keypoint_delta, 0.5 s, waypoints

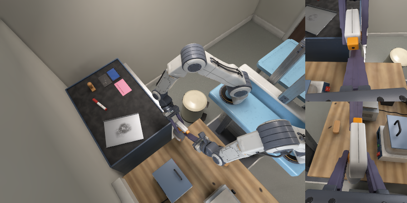R 75 988 316, 45 66 -60, -80 -1 -60, 32. L 102 992 287, -54 59 60, 75 0 67, 0. Camera 1213, -8 89 45, 100 9 0

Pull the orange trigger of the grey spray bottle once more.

R504484499471496473521497513 L534494460495495502495494502
